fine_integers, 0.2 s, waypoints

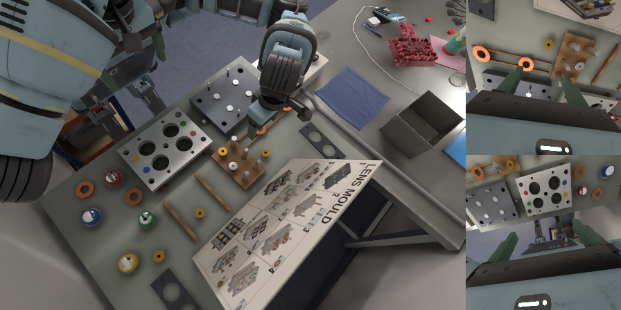R 300 -16 315, -1 0 -100, 0 -100 0, 110. L 515 179 133, -1 1 -100, 1 -100 -1, 78. Base. Camera 673 -142 712, -24 32 -92, 70 71 6
29957,-1594,31454,31376,-4,-118,11000,51474,17881,13329,-31343,-112,84,7753,0,0,0

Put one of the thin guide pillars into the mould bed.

29968,-1620,31554,31386,-3,-105,11000,54343,14734,14029,-31343,-112,85,3753,2,0,0
